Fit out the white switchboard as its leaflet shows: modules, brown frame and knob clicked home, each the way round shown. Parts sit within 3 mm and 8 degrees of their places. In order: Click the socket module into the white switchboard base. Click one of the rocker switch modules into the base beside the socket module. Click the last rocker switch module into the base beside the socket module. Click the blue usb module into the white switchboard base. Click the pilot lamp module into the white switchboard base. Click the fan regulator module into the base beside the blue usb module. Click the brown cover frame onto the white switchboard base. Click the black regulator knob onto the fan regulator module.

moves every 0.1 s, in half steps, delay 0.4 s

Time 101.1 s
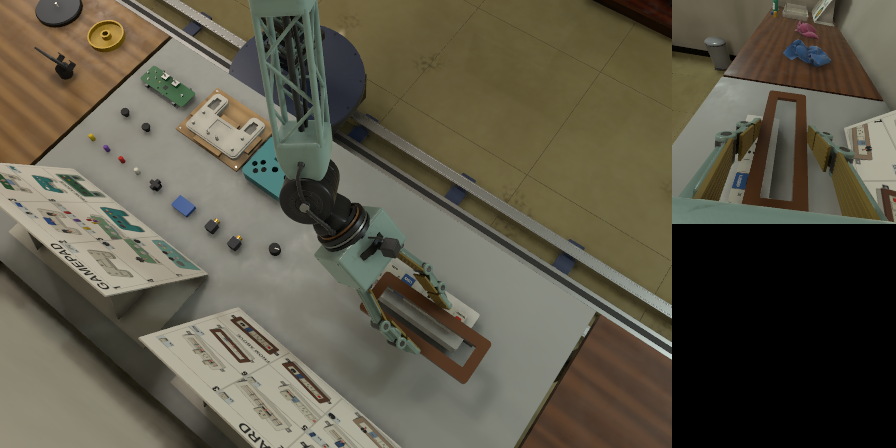C567 R535755311556569454438498421091e480599415

R501516508504498501500
hold
hold
hold
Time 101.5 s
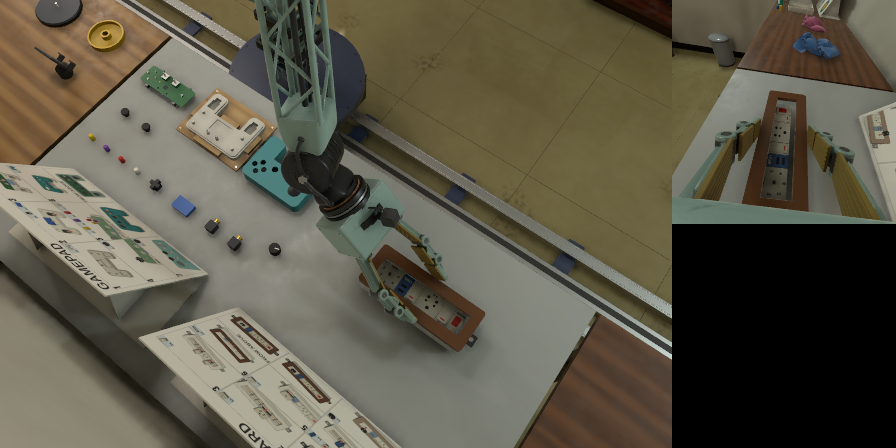C567 R535760324555571456438499421091e481596417

hold
hold
hold
hold
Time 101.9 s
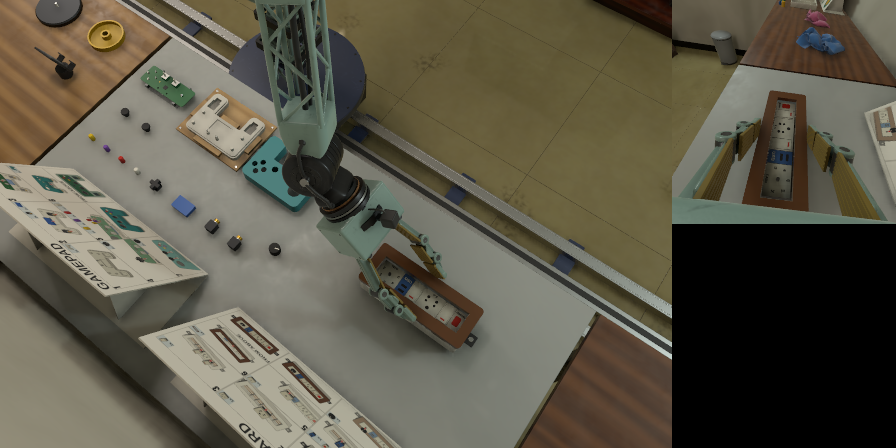C567 R535762325555572457439500421091e481597416

R500502500
R502506498
R502508498498500498500
R500510500
R498510500
R500510500
R500506500
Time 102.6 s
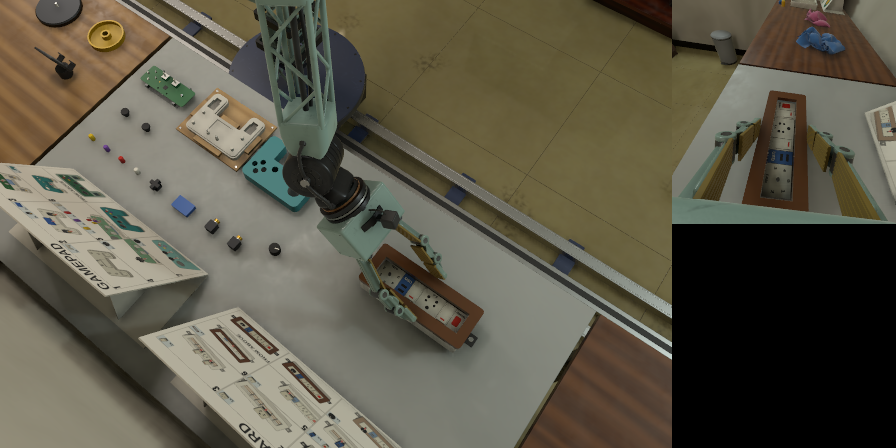C567 R535762325555572457439500421091e481597416

R500502500
hold
R500500500
hold
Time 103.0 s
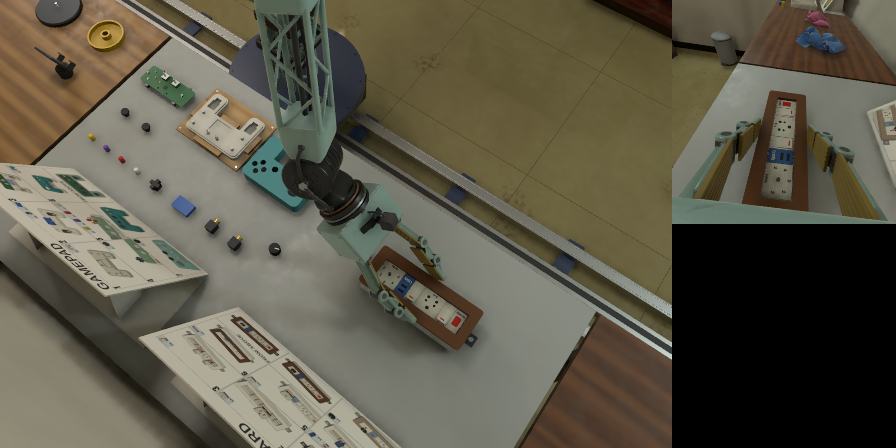C567 R535765325556571457439500421091e481600415

R500504500
R500508500
R500512500
R500510500
R500512500
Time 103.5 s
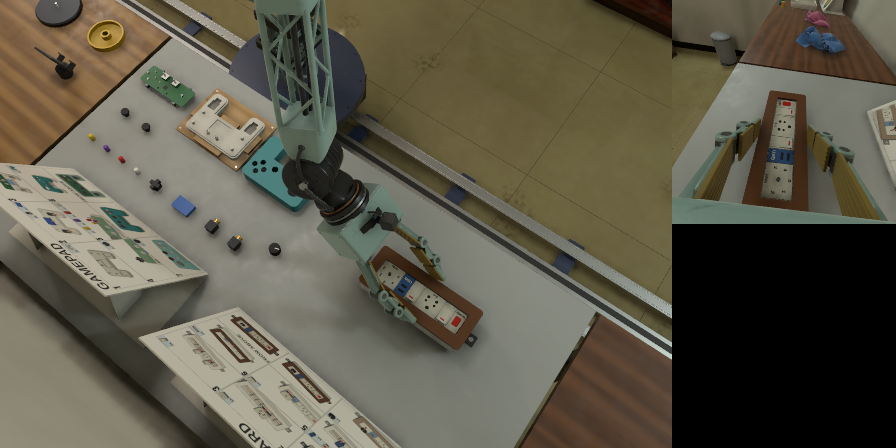C567 R535765325556571457439500421091e481600415

R500516500
R500520500
R500524500
hold
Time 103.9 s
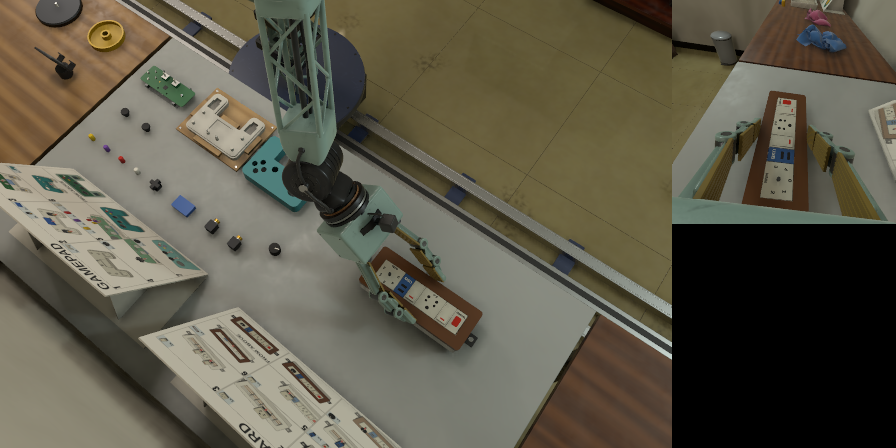C567 R535766325556571457439500421091e481601414

R500500498502500500500
hold
hold
R500500498500500500500
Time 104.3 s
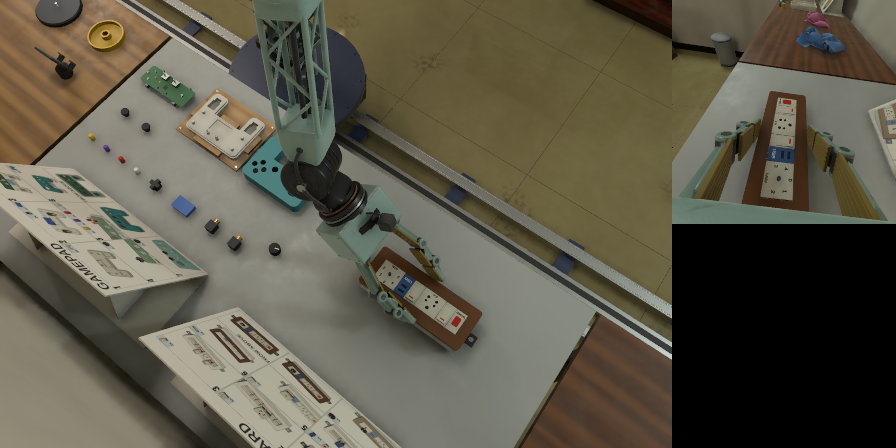C567 R535766325557569456439500421091e481602414

R500500498
hold
hold
R500498498
hold
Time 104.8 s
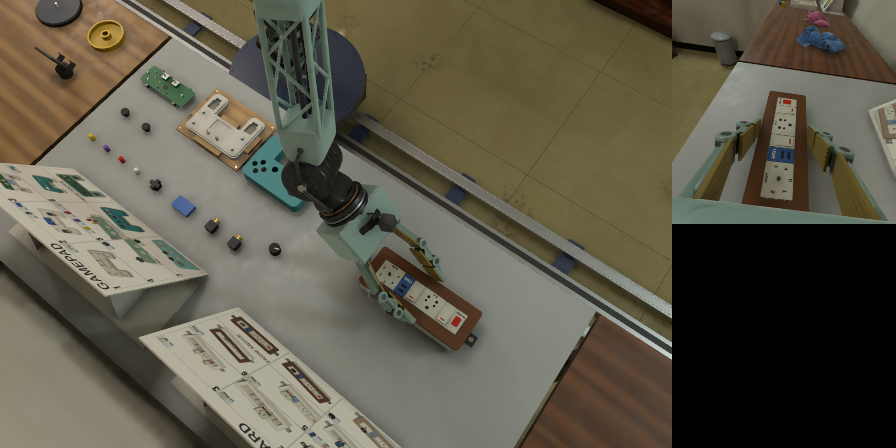C567 R535766325556570457439500421091e481601414

hold
R500500500
hold
hold
hold
R500500500500500500515
R500498498
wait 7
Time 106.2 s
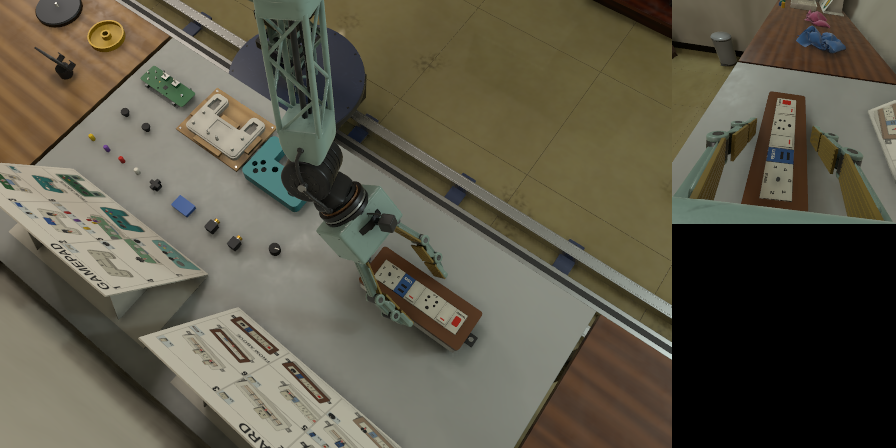C567 R535766325556570457439500421106e481601414

hold
R500496500
R498490502
R491478505
R485468508500498500500
R472462514498496502500
R455464520498494502460
R432468527500494502460
R415474535502496502460
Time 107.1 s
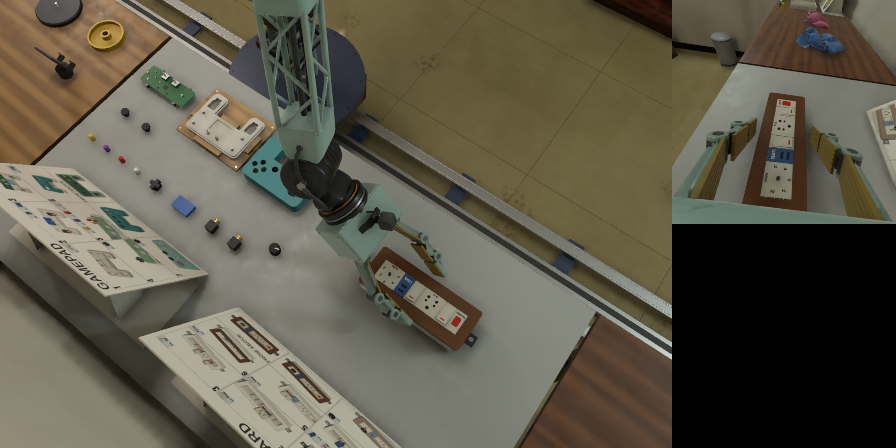C567 R535764325556570456439500421106e481599415

R402482544503496504460
R393488547503496504460
R389494548506498503468
R387498548506498503500
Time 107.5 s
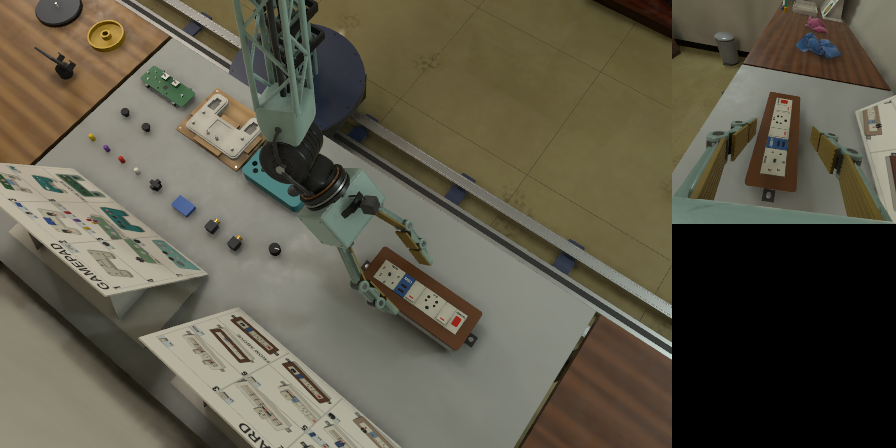C567 R526756329556570457441497419102e474591418

R389502548506498503500
R389508548506500503500
R389512550506500501500
R389514548506500501500
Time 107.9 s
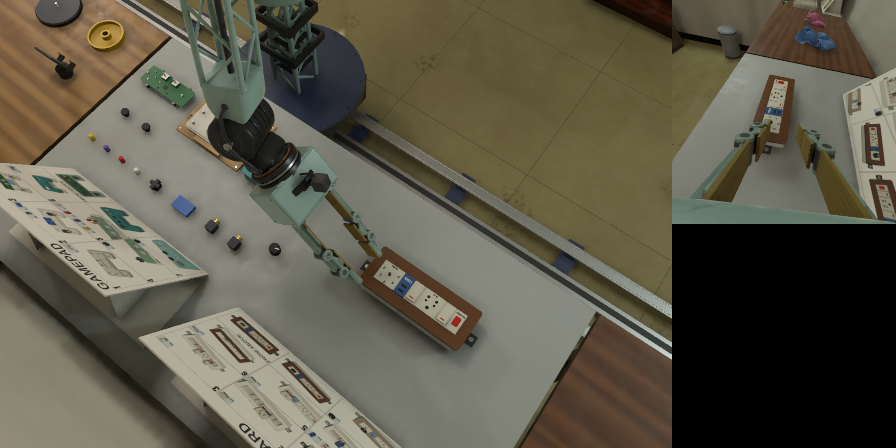C567 R504753339555572458442497419046e459584421

R391518544
R400522541504498502500
R414526537504498502500
R434528528504498501500
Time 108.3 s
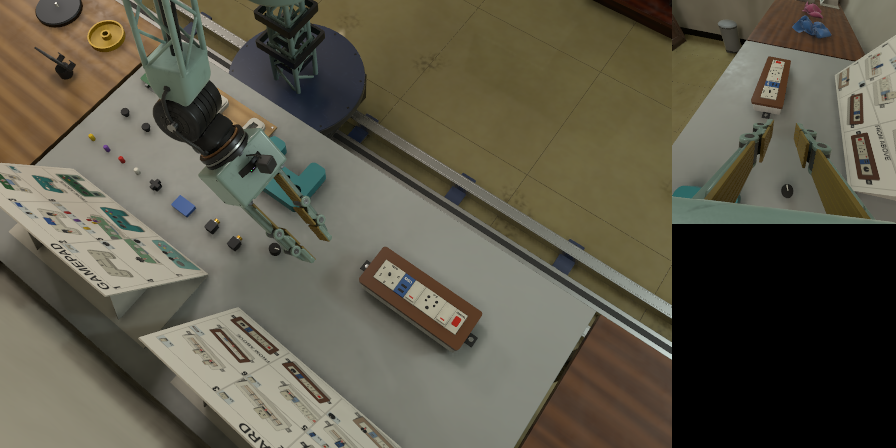C567 R481754349554573459442498419042e441582424

R457528519504498501500
R477526509
R489516505502498502500
R496510501
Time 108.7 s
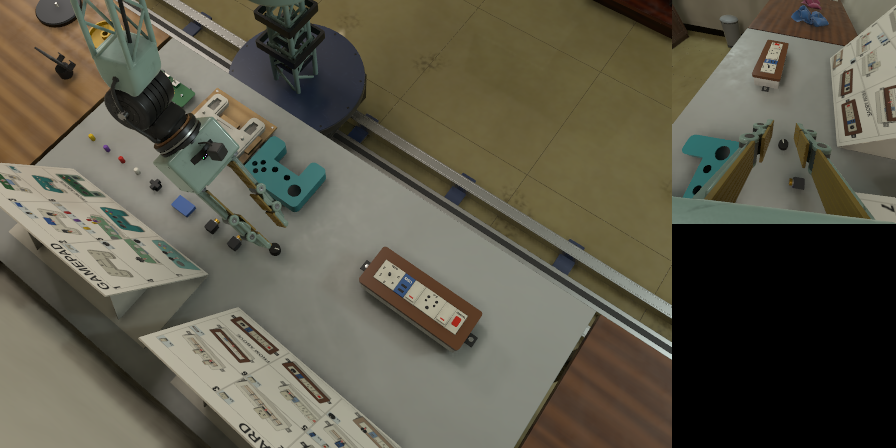C567 R460758357554574461442499418042e424583427

hold
hold
hold
hold
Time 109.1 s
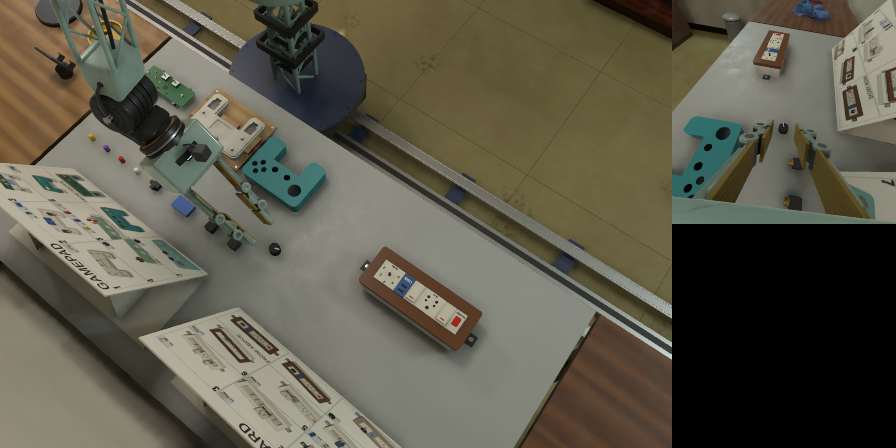C567 R454763360555575462443500418042e419587426

hold
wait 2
R502504498
R507510495
R513520490
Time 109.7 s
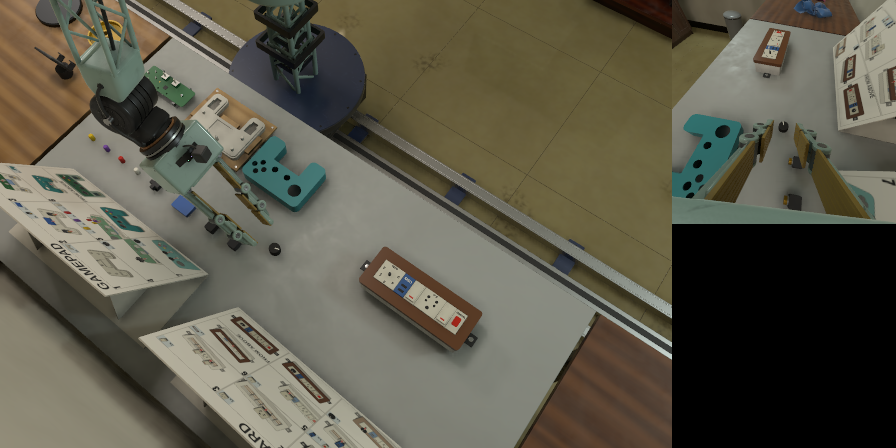C567 R454763360554575463444500417042e419588426

R520530484500502500500
R524536483
R524536483
R522530485
R518522488
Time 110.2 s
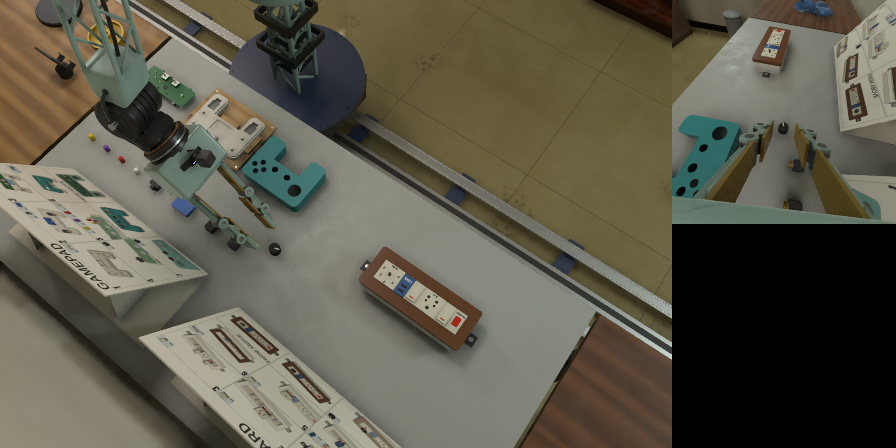C567 R456766359555575463444500417043e420590425

R511512493
R504508497
hold
hold
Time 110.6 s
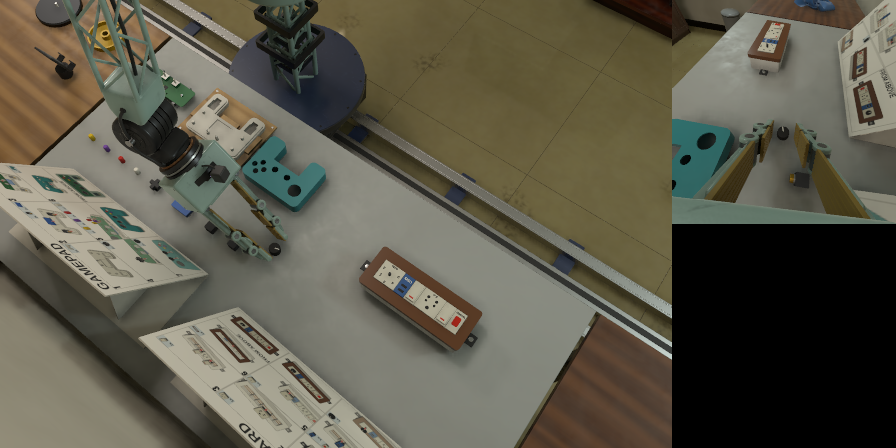C567 R461773355555575463443501418042e423596420

hold
R500500500500500500472
R500500500
hold
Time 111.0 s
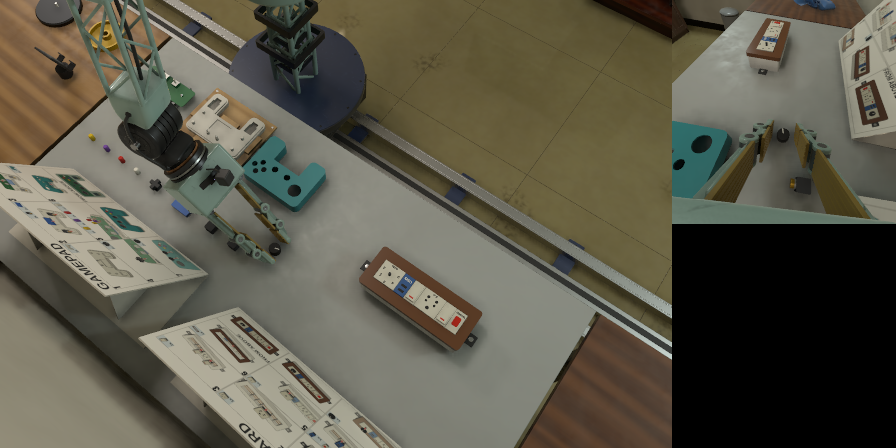C567 R462775354554575462443500418042e424598419

hold
hold
hold
hold
hold
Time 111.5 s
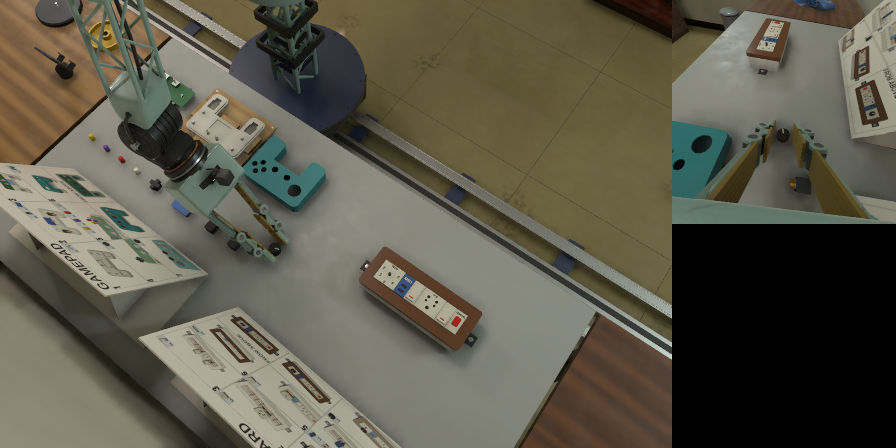C567 R462775354554575462443500418028e424598419

R500496500
R500488500500502500500
R504478501500508500500
R508470499500516498500
R516464498501526496500
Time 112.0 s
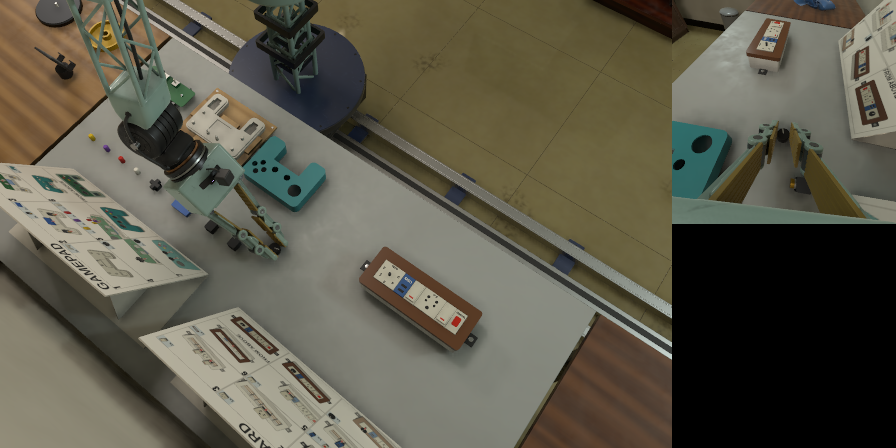C567 R462775354554575462443500418024e424598419

R523464497501534496500
R529470496498538498500
R531474492496540499500
R536476491496538501500
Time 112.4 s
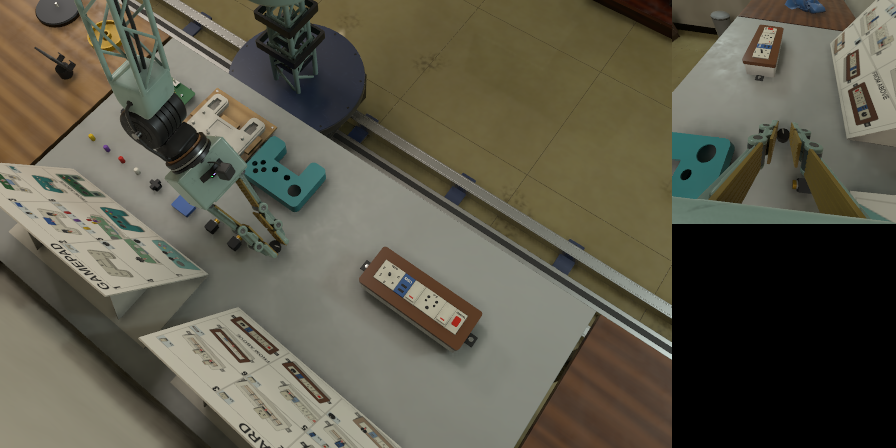C567 R463770354552575458436501423024e426594421

R540478489496536503500
R544480490497534508500
R546482488496534512500
R550484486494534513500
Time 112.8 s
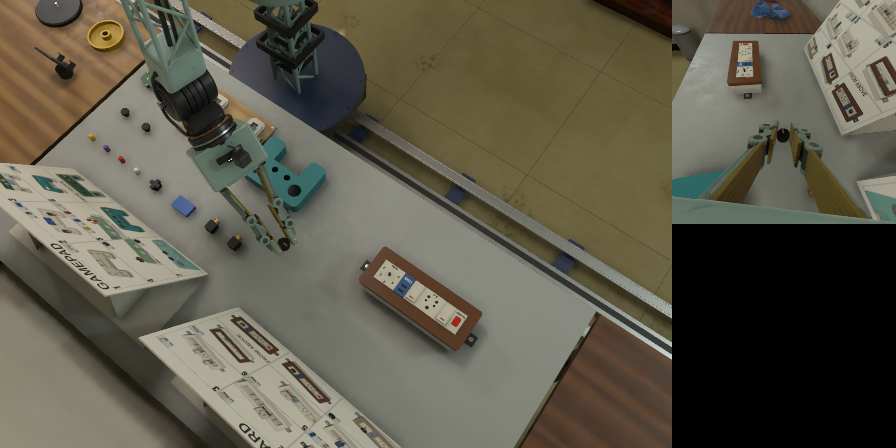C567 R469763353540573445418502443024e437587422

R552484485494534515500
R552484485494534515500
R552486485494534515500
R553488483496534514500
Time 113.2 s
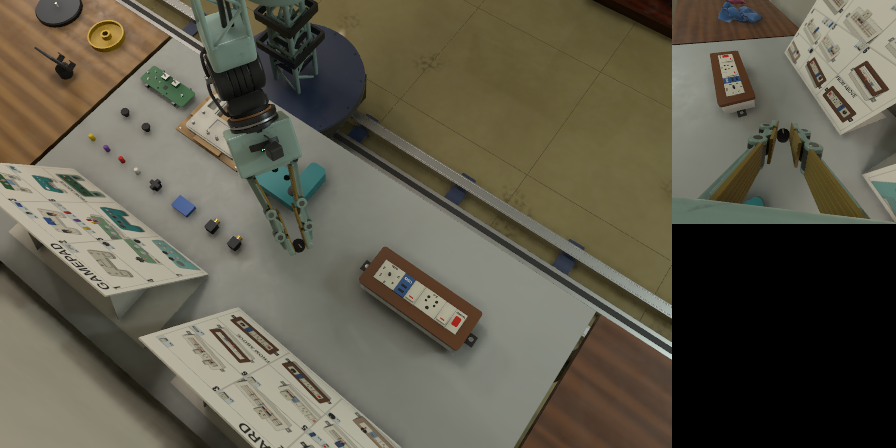C567 R478759351523573435407498464024e456581423

R553488483498536512500
R555490483499538510500
R557490483499538506500
R557494483500538502500
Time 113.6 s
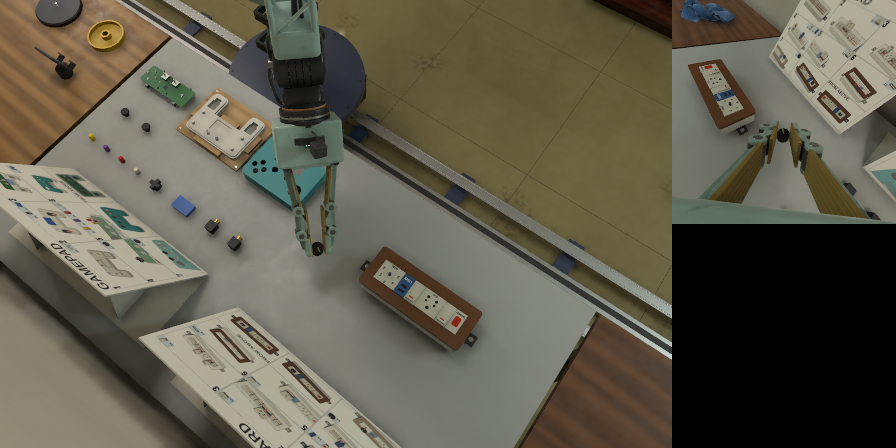C567 R488756348502572430402489485024e480579426

R557494483499540496500
R555496481499540494500
R555496479497542492500
R553498479495542491500
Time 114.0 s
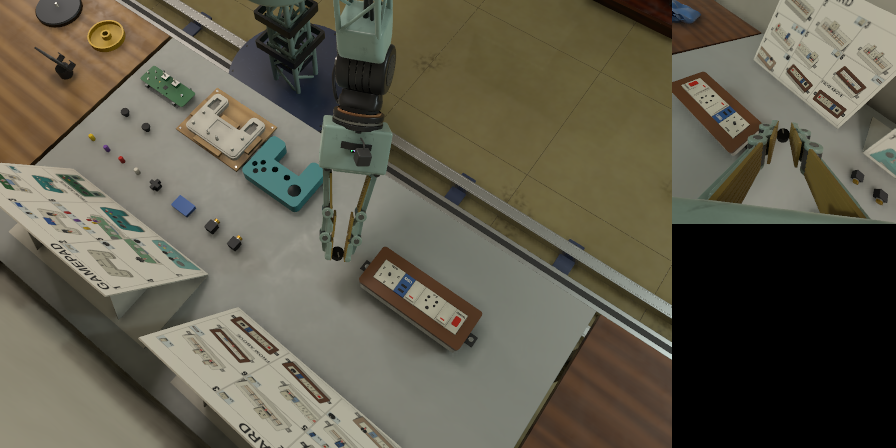C567 R499754344482571432402486511024e502579430

R549502480495544491500
R545506482495544491500
R541510483495546489500
R536516487497546492500
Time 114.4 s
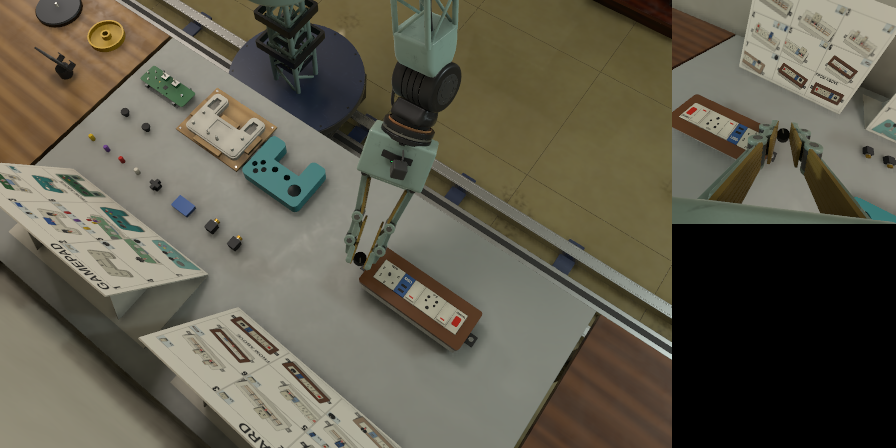C567 R510753341467572439409491540024e518583434

R529520492499538494500
R523520497501526496500
R512514500499514496500
R504510501
